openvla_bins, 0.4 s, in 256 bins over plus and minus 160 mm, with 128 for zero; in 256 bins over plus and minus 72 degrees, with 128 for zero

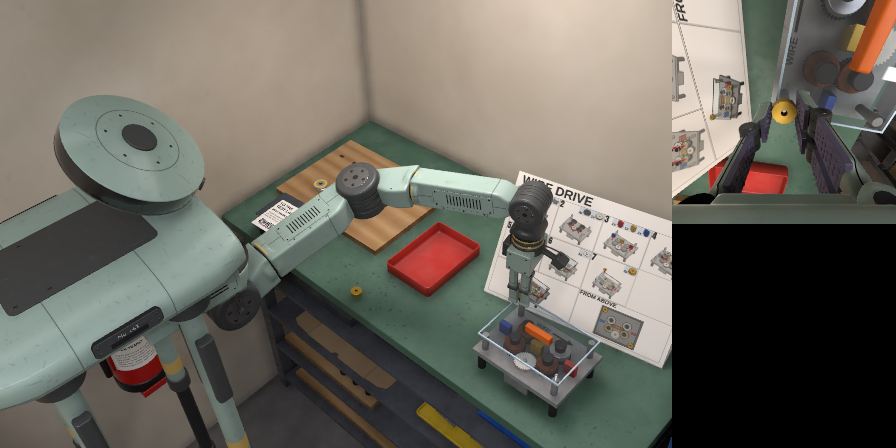R 399 144 1586, 11 74 66, -58 59 -57, 26. Camera 1335, -10 -74 -66

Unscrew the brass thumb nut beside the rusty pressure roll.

128 128 128 119 66 73 39
